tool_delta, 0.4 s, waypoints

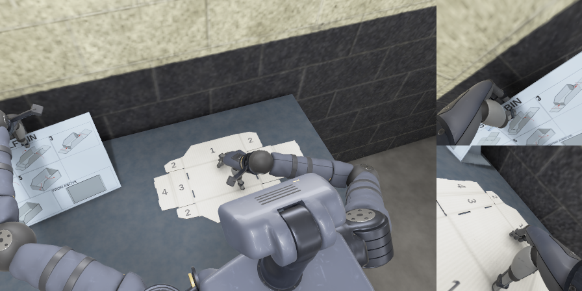R 44 1054 648, -2 100 1, -65 -2 76, 96, tips 15 -13 123, 21 106 124, 4 107 125, -13 107 122, -28 104 102. L -573 828 626, 2 100 -3, 49 -3 -87, 0, tips 15 -38 124, 21 -51 125, 3 -52 125, -13 -54 121, -27 -62 108. Camera 1069, 0 80 59, 100 0 0

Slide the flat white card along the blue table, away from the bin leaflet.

R499499480503500501500t500500501m500495501 L499498504502500500501t506474488i498520490m501506496r500502499l500500500
